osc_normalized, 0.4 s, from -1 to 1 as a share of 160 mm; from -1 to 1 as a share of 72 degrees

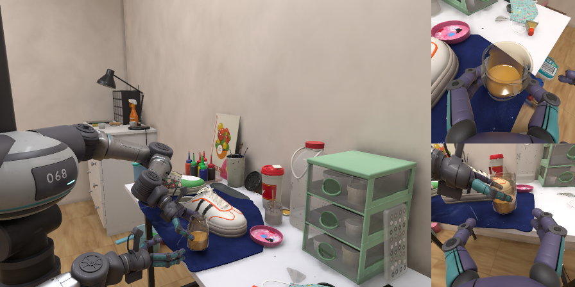R 344 47 52, 50 86 -10, 87 -50 0, 70, tips 0 -41 96, 8 40 97, -8 40 97. L 385 122 58, 83 -15 -54, -17 -99 0, 44, tips 0 29 96, 8 -26 97, -8 -26 97. Camera 581 -461 388, -25 95 -18, 97 25 0

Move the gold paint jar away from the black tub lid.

[0.000, 0.000, 0.000, 0.000, 0.000, 0.000, -0.67, 0.000, 0.000, 0.000, 0.000, 0.000, 0.000, 0.000, 0.000, 0.000, 0.001, -0.005, -0.105, 0.002, 0.000, -0.005, 0.30, 0.000, 0.000, 0.000, 0.000, 0.000, 0.000, 0.000, 0.000, 0.000]
